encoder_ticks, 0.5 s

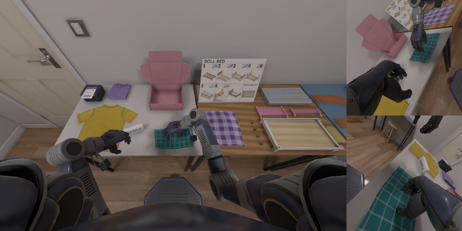R joints -15 15 1 79 37 -86 -78, 407 -3 797, 0 2 -100, -4 100 2, 49, tips 15 15 124, 21 79 125, 4 79 126, -13 79 121, -27 82 109. L joints 3 -16 30 134 40 -97 -48, 298 237 933, 0 0 -100, -86 51 0, 39, tips 15 -20 125, 21 -74 126, 4 -74 126, -13 -74 122, -28 -76 110. Torso joints 637. Base. Head 0 56. Camera 103 1 1486, 56 0 -83, 0 -100 0
1877,2220,2054,2943,2468,1075,1163,49,15,15,124,21,79,125,4,79,126,-13,79,121,-27,82,109,2081,1871,2390,3571,2503,943,1505,39,15,-20,125,21,-74,126,4,-74,126,-13,-74,122,-28,-76,110,637,0,0,2048,2048,2686

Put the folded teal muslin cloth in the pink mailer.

1878,2220,2055,2933,2468,1082,1156,50,15,16,124,21,78,125,4,79,125,-13,77,122,-27,79,109,2080,1873,2389,3570,2501,942,1506,39,15,-20,125,21,-74,125,4,-73,126,-12,-74,122,-28,-76,110,637,0,0,2048,2048,2686
